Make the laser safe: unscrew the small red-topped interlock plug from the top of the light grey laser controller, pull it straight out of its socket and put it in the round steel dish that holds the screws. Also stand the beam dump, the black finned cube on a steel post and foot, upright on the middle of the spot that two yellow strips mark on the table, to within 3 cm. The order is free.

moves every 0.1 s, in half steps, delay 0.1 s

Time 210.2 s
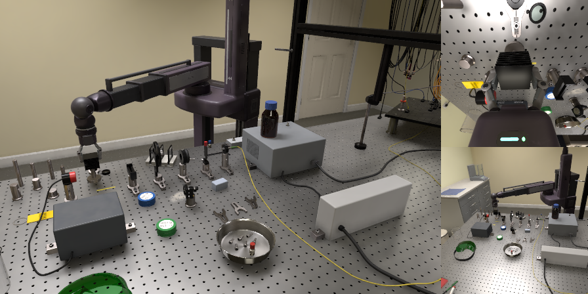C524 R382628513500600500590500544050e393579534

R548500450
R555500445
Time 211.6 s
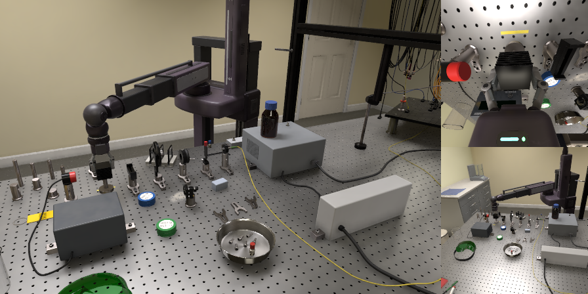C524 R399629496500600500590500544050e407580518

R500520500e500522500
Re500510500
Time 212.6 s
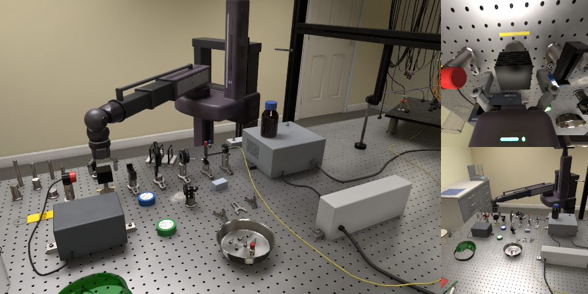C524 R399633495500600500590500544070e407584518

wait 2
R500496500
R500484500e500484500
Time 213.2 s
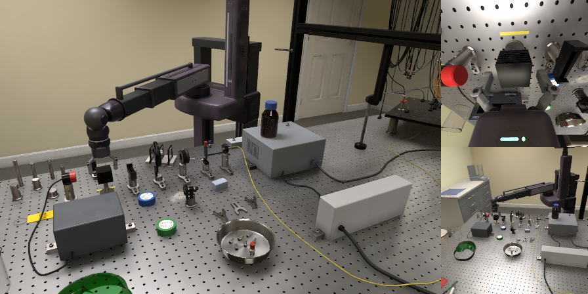C524 R399631495500600500590500544070e407583518

R500446500e498454499
R500446500e499456497
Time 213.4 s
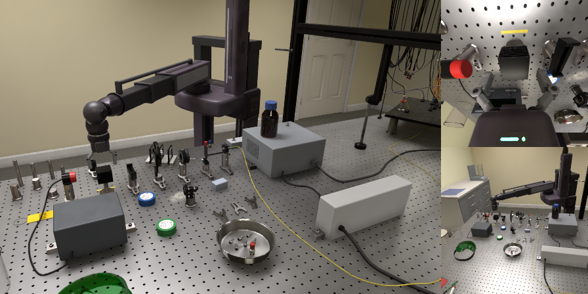C524 R399625496500600500590500544070e407578519

R500450500e498456499
R500460500e498460499
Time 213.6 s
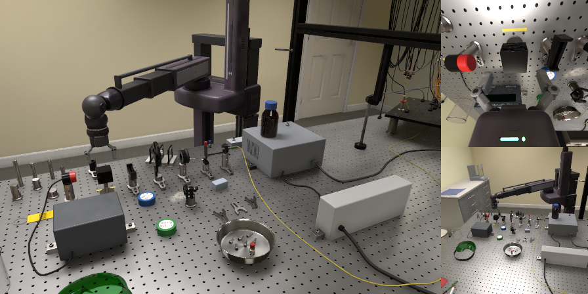C524 R399620496500600500590500544070e407573519

hold
hold
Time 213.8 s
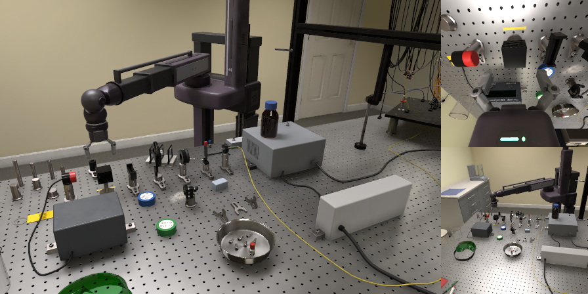C524 R399616496500600500590500544070e407568519

hold
hold
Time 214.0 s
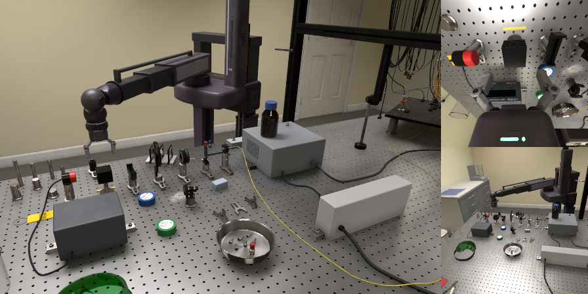C524 R399617496500600500590500544070e407568519

hold
hold
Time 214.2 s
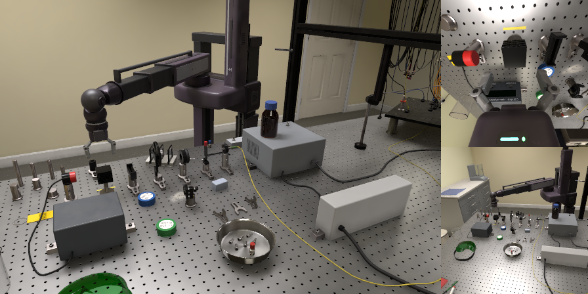C524 R399617496500600500590500544070e407568519

hold
hold
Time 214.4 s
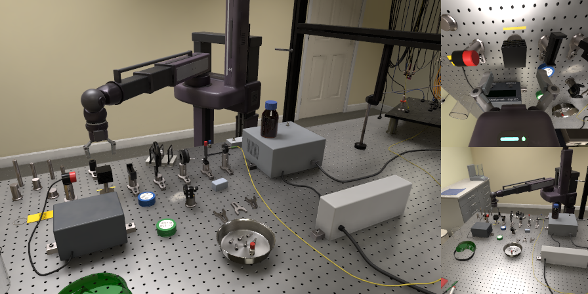C524 R399617496500600500590500544070e407568519

hold
hold
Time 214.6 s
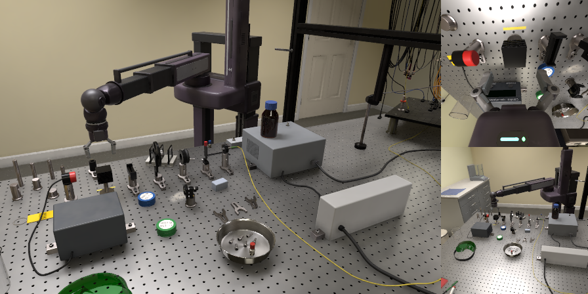C524 R399617496500600500590500544070e407568519

hold
hold
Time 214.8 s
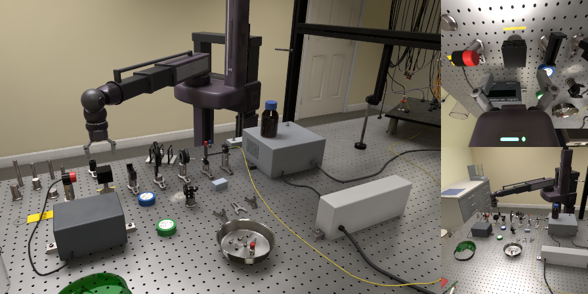C524 R399617496500600500590500544070e407568519

done
